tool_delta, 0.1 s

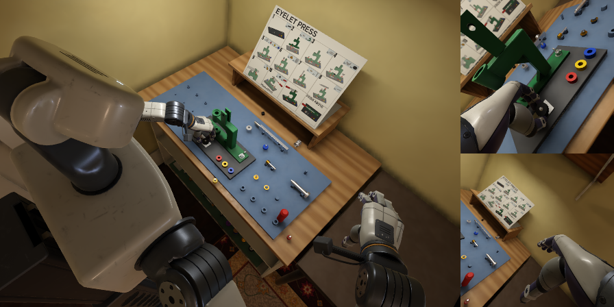R 315 561 170, 16 94 31, 44 -35 83, 96, tips 15 -12 123, 21 106 124, 4 106 125, -13 107 122, -28 104 102. L -66 920 623, -1 100 0, -94 0 -35, 21, tips 18 -28 123, 22 -66 124, 6 -62 123, -10 -43 56, -22 -42 51. Base. Camera 961, 4 86 52, 100 -5 0

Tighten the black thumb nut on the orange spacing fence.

R500501501500500500500t500500500i500500500m500500500r500500500l500500500 L499498501500500517485t498466487i499520494m500509498r500501500l500500500 B500500500
